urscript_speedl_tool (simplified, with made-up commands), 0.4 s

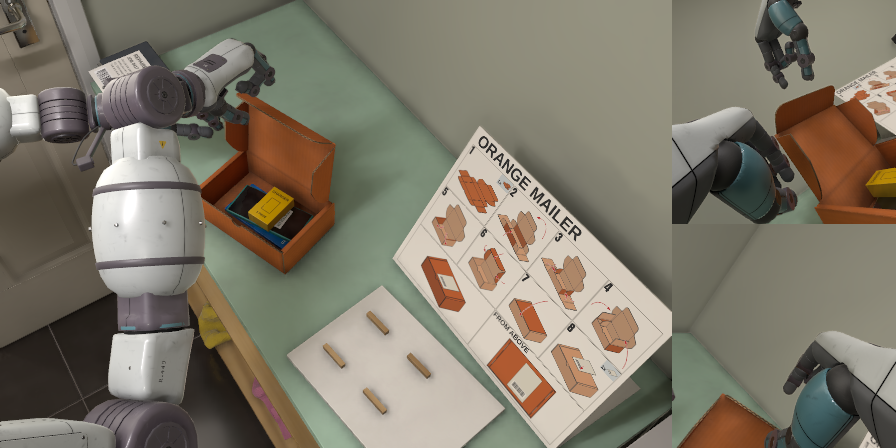R -135 851 866, 33 90 29, 54 -43 72, 33, tips 21 22 153, 21 96 155, 9 54 91. L -237 1002 945, 74 65 15, -64 76 -14, 6, tips 22 -43 153, 29 -72 155, 6 -67 155. Base. Camera 1932, 0 81 58, 100 0 0

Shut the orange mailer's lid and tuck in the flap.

right: speedl(in_tool([0.029, 0.066, 0.032, 0.64, -0.10, -0.05]), a=5)
right: rq_move(181)
right: set_thumb([0.000, -0.003, 0.000])
right: set_index([0.000, 0.000, 0.000])
right: set_middle([0.000, 0.000, 0.002])
left: speedl(in_tool([0.000, -0.003, 0.003, 0.00, 0.00, 0.01]), a=5)
left: rq_move(254)
left: set_thumb([0.000, -0.011, 0.000])
left: set_index([0.000, 0.013, -0.002])
left: set_middle([0.000, 0.000, 0.000])
set_base([0.000, 0.000, 0.000])
